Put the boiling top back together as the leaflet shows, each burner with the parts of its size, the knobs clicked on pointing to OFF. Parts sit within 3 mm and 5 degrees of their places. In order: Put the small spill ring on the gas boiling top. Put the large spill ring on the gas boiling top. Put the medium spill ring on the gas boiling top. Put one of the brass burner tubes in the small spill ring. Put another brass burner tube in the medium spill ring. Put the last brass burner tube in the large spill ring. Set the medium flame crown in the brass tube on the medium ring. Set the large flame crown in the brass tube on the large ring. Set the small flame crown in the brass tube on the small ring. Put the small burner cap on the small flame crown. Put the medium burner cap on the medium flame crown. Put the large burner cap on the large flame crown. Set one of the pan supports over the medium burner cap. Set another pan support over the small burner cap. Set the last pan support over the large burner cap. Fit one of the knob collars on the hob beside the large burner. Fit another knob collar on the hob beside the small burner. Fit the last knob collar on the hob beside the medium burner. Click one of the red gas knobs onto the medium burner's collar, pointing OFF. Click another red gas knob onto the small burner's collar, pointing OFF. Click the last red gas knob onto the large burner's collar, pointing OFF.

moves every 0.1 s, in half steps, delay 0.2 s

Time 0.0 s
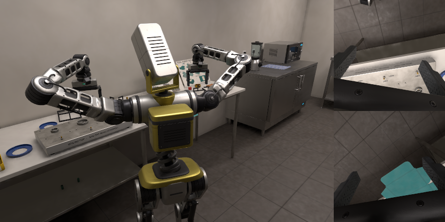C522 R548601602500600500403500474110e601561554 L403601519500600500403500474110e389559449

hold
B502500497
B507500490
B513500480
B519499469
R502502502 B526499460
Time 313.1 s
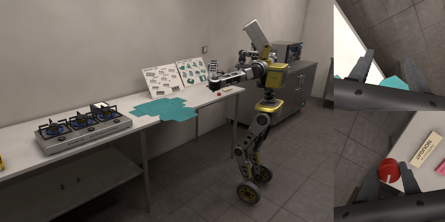C522 R682639805500600500400500508035e752595815 L595645709500600499499499400054e582609641

L539520596502530500500e501510606
L539520598502530500500e509512604
L541520596500530498500e517510602
L539520596500530500500
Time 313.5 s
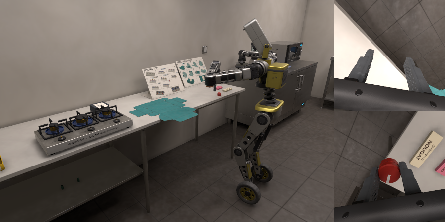C522 R682639805500600500400500508035e752595815 L605650733500600500473500404054e581609670

L539520596502530500500
L539522596502530500500
L539522596502530500500
L539522594502528498500
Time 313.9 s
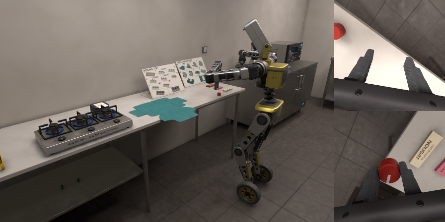C522 R682639805500600500400500508035e752595815 L613654752500600499454499411054e585610687

L534526582502524500500
L526530568502520500500
L516530544502514498500
L508526520
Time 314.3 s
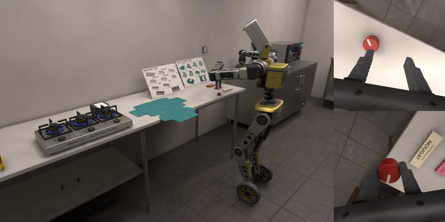C522 R682639805500600500400500508035e752595815 L622661774500600499435499424054e599612708

L502516506502502500500
L500506502
hold
hold
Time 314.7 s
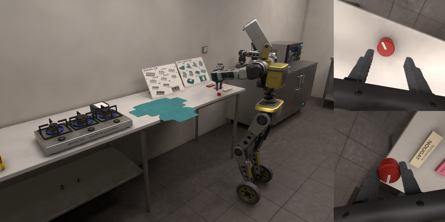C522 R682639805500600500400500508035e752595815 L624665778500600500431500427054e601613710

L504516502500506500500
L510532504500514500500e508508506
L510540504500512500500e508510504
L506538502500508500500
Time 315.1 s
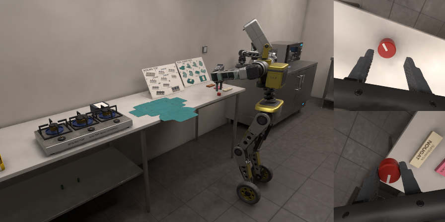C522 R682639805500600500400500508035e752595815 L625669779500600500427500431054e602614710

L502534500
L500524500
L500512500
hold
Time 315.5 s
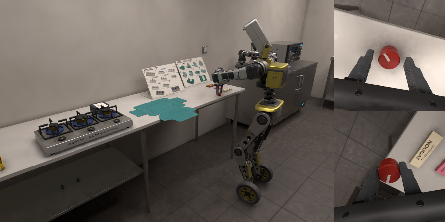C522 R682639805500600500400500508035e752595815 L626676779500600500425500434054e603617711

L500500500
L500500500500500500460
L500500500500500500460
L500500500500500500460
L500500500500500500490
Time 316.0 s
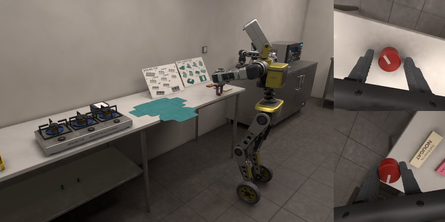C522 R682639805500600500400500508035e752595815 L626676779500600500425500434035e604617711

L500500500500500500490
L500500500500500500490
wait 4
L496482490
L490466476
L478458452
L470458430
